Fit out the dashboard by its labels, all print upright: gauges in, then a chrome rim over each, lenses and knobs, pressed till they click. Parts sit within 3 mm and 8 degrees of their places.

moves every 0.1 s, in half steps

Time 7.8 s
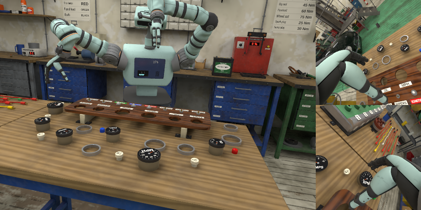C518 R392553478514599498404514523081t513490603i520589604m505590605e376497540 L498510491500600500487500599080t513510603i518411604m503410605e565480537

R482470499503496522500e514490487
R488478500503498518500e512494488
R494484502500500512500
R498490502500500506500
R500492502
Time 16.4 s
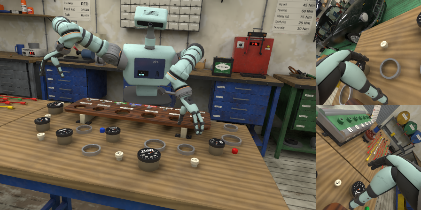C518 R388548478500600500402500522081t513490603i520589604m505590605e378494540 L534581429501600500438500578080t513510603i520411604m506410605e548517516

B506505490
B515513475
B526522459
B534529446
B539533438
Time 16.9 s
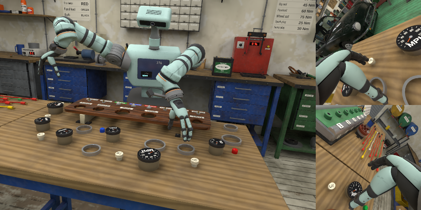C518 R383548482500600500407500536081t513490603i520589604m505590605e381494543 L520581413500600500450500586080t513510603i520411604m506411605e546518500

B541533437
B539531440
B532526448
B523519462
B513511480
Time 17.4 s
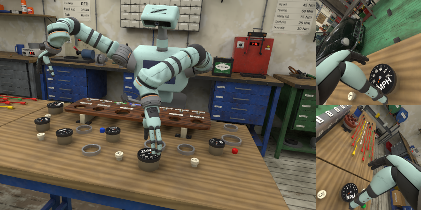C518 R377548487500600500415500553081t513490603i520589604m505590605e386494550 L498581394500600500467500594080t513510603i520411604m506411605e540517472

hold
hold
hold
hold
hold
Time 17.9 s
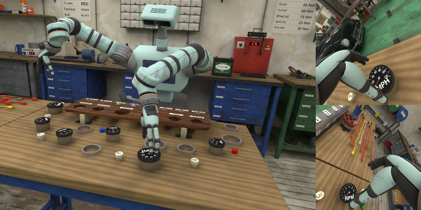C518 R376548489500600500415500553081t513490603i520589604m505590605e387494550 L498581394501600500467500594080t513510603i520411604m506411605e539517471

hold
hold
hold
hold
hold
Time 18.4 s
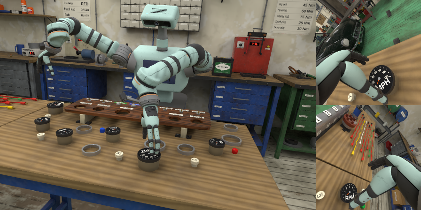C518 R376548488500600500415500553081t513490603i520589604m505590605e387494549 L498581394500600500467500594080t513510603i520411604m506410605e539517471

L505498502
L507498502
L509498501
L507498502
L505498502
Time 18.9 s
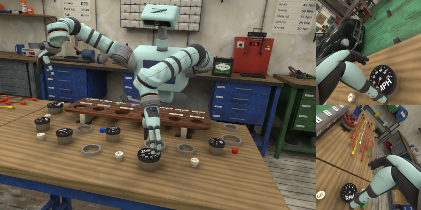C518 R376548488500600500415500553081t513490603i520589604m505590605e387494549 L499581394500600500467500594080t513510603i520411604m506411605e540517471

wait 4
L503496503501502502500
hold
hold
hold
L505496502500498500500
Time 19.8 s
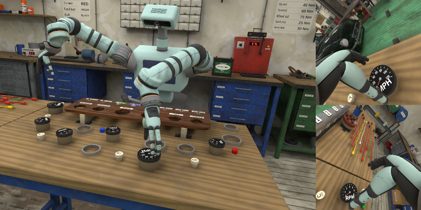C518 R376548488500600500415500553081t513490603i520589604m505590605e387494549 L499581393500600500468500595080t513510603i520411604m506410605e540517471

hold
L504498505
hold
hold
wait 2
L501496504
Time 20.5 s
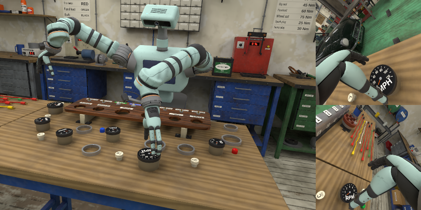C518 R376548488500600500415500553081t513490603i520589604m505590605e387494549 L499581394500600500467500595080t513510603i520411604m506410605e540517471

L501496504498500501500
hold
L503496503
hold
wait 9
L503498503502500499500
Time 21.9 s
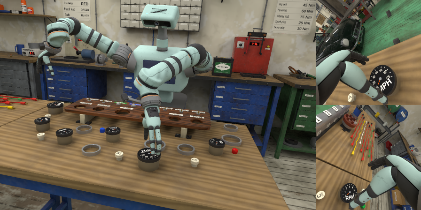C518 R376548488500600500415500553081t513490603i520589604m505590605e387494549 L499581394500600500467500594080t513510603i520411604m506410605e540517471

hold
L503496503
L503496503
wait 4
L503498503498500501500
hold
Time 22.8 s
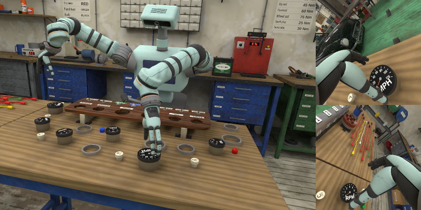C518 R376548488500600500415500553081t513490603i520589604m505590605e387494549 L499581393500600500467500595080t513510603i520411604m506410605e540517471

hold
hold
L501494504
hold
hold
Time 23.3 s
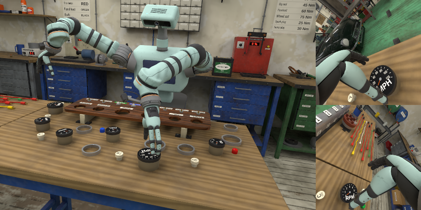C518 R376548488500600500415500553081t513490603i520589604m505590605e387494549 L499581393500600500467500594080t513510603i520411604m506411605e540517471

L504496505
hold
hold
L503498503
hold
L503498503
hold
L503498503
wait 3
L503496503
hold
hold
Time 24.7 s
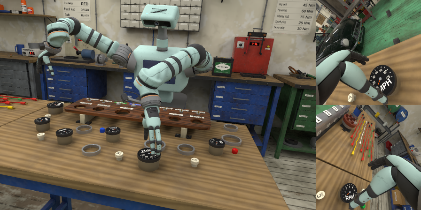C518 R376548488500600500415500553081t513490603i520589604m505590605e387494549 L499581393500600500467500594080t513510603i520411604m506410605e540517471

hold
L503496503
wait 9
L504498505
hold
hold
L503494503
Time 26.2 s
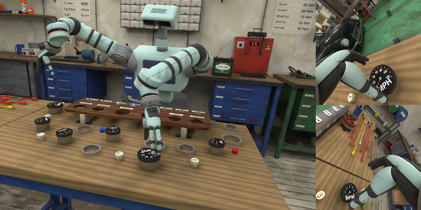C518 R376548488500600500415500553081t513490603i520589604m505590605e387494549 L499581394500600500467500595080t513510603i520411604m506411605e540517471

hold
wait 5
L501498502
hold
L503498503
hold
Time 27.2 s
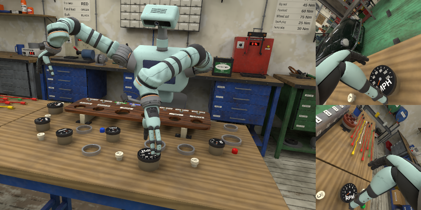C518 R376548488500600500415500553081t513490603i520589604m505590605e387494549 L499581393500600500467500594080t513510603i520411604m506410605e540517471

hold
hold
hold
L504496505
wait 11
L501496504
hold
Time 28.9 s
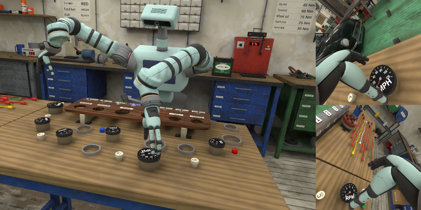C518 R376548488500600500415500553081t513490603i520589604m505590605e387494549 L499581394500600500467500594080t513510603i520411604m506410605e540517471

hold
hold
hold
L503498503
L505498502
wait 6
L501496504
hold
hold
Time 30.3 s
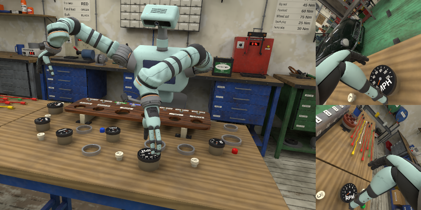C518 R376548488500600500415500553081t513490603i520589604m505590605e387494549 L499581394500600500467500594080t513510603i520411604m506410605e540517471

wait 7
L505496502
hold
hold
hold
hold
L504498505
hold
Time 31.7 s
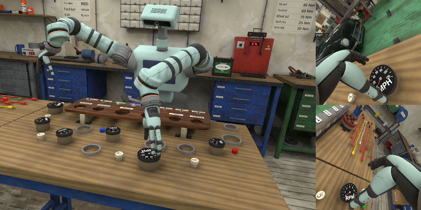C518 R376548488500600500415500553081t513490603i520589604m505590605e387494549 L499581394500600500467500595080t513510603i520411604m506411605e541517471

L501498504
hold
hold
L503496503
hold
hold
hold
hold
L503496503
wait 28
L501494504
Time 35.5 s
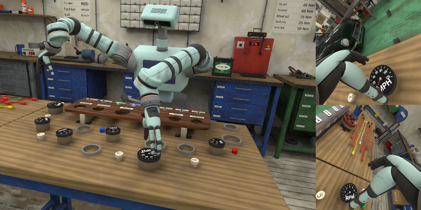C518 R376548488500600500415500553081t513490603i520589604m505590605e387494549 L499581394500600500467500594080t513510603i520411604m506410605e540517471

hold
hold
L504498505
hold
hold
hold
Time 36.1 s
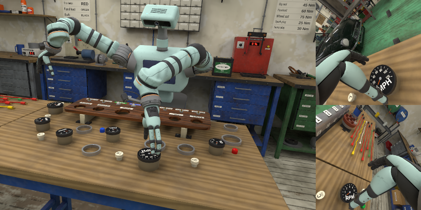C518 R376548488500600500415500553081t513490603i520589604m505590605e387494549 L499581394500600500467500594080t513510603i520411604m506410605e540517471

L503496501
L504498500
hold
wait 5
L502496506
hold
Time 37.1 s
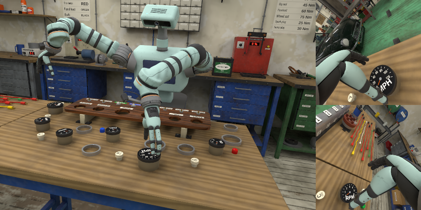C518 R376548488500600500415500553081t513490603i520589604m505590605e387494549 L499581394500600500467500594080t513510603i520411604m506410605e540517471

L503496503
hold
hold
hold
L503498503
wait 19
L504494505
hold
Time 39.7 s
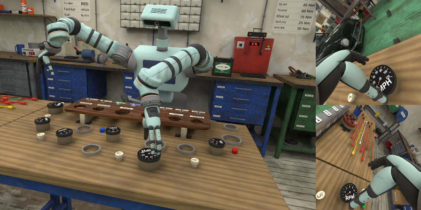C518 R376548488500600500415500553081t513490603i520589604m505590605e387494549 L499581394500600500467500594080t513510603i520411604m506410605e541517471

L503496503
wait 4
L501498504
hold
L503498503
hold
hold
hold
L503496503
hold
hold
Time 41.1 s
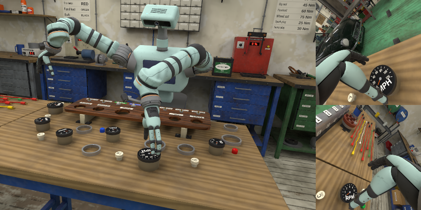C518 R376548488500600500415500553081t513490603i520589604m505590605e387494549 L499581394500600500467500594080t513510603i520411604m506410605e540517471

hold
hold
hold
L503496503500502500500
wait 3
L505498502500498500500
hold
